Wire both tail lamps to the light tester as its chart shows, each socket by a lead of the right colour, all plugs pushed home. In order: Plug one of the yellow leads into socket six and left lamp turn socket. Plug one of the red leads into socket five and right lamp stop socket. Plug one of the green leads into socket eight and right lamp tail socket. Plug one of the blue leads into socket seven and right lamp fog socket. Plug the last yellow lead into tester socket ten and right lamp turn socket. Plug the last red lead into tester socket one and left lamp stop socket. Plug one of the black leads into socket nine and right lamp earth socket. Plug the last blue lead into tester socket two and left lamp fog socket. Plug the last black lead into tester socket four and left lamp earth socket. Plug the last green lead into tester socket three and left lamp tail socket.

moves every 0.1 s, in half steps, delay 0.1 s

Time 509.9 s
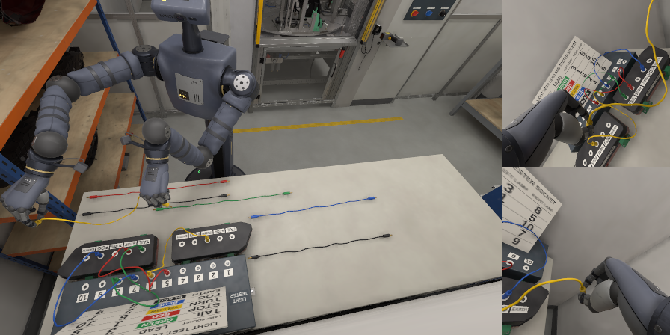C553 R363659310479593469484466407001t514535624i516558625m507545563r490543556l478542551e341628424 L445659330514599493518505598001t514465624i516442626m506455564r490457556l478458551e462679393

B512501553
B509500542
B505500527
R493498506 L495496505
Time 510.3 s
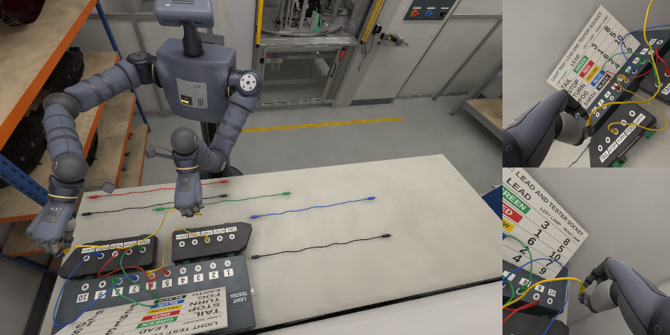C553 R389659293483593467498466406001t514535624i516558625m507545563r490543556l478542551e351628400 L467659325514599495503504600001t514465624i516442626m506455564r490457556l478458551e475679390

R493498504 L495498503
hold
hold
hold
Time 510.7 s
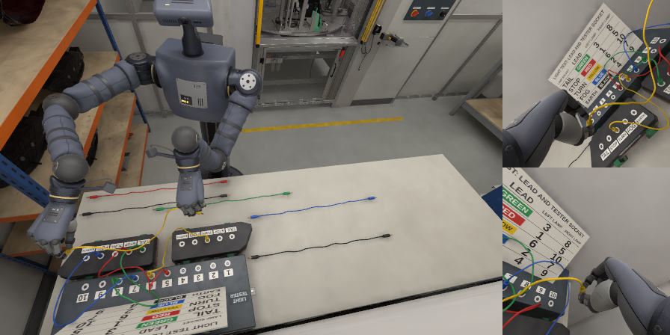C553 R389659293484593467498466406001t514535624i516558625m507545563r490543556l478542551e352628399 L467659325515599495502505600001t514465624i516442626m506455564r490457556l478458551e476679390

hold
hold
hold
hold
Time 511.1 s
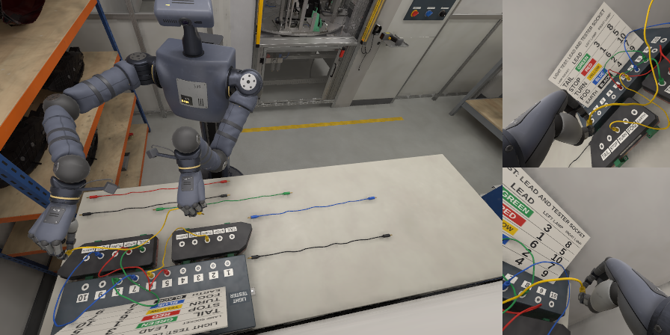C553 R390659292484593467499466406001t514535624i516558625m507545563r490543556l478542551e352628398 L468659325515599495502505600001t514465624i516442626m506455564r490457556l478458551e476679390

hold
R500502498499502496500 L492502502499500504500
R496504499500506490500 L482504502498498511500e501504504
R489506498500510482500 L468506505498496517500e503508505
R488510494498514476500 L456510506497496523500e500512510
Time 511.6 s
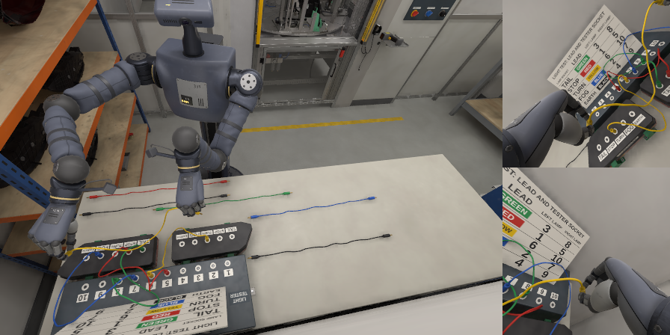C553 R389659292486593467495466406001t514535624i516558625m507545563r490543556l478542551e352629399 L466659325511599495501505600001t514465624i516442626m506455564r490457556l478458551e476679391

R488512493500516471500 L446514506498496527500e501516512
R486512493499518469500 L444514507497496530500e507518513
R486514493499518469500 L445514509497496530500e511520514
R487512495497518470500 L445514509497494530500e513520513
